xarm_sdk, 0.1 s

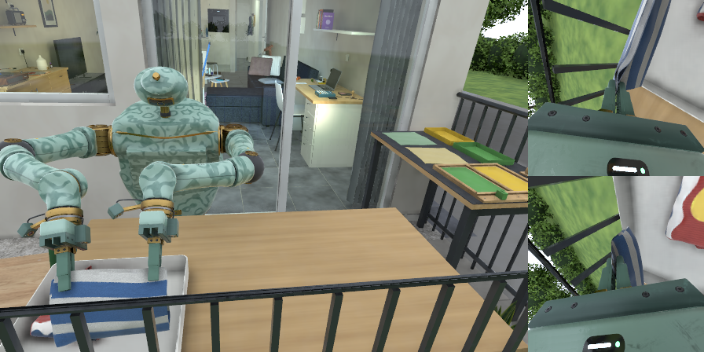R 760 -127 971, 71 15 -68, -69 0 -72, 4. L 763 44 985, 72 0 -69, -69 1 -72, 5. Base. Camera 1296 179 1461, -89 14 -43, 13 99 4
right.set_servo_cartesian([760.5, -126.7, 970.9, -133.3, 6.0, -83.5])
right.set_gripper_position(34)
left.set_servo_cartesian([763.1, 44.4, 984.6, -133.6, 0.3, -90.4])
left.set_gripper_position(35)
base.move(0.0, 0.0, 0.0)

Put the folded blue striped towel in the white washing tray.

right.set_servo_cartesian([776.4, -127.3, 959.3, -132.7, 6.0, -83.4])
right.set_gripper_position(13)
left.set_servo_cartesian([782.0, 44.0, 972.8, -132.4, 0.5, -90.4])
left.set_gripper_position(27)
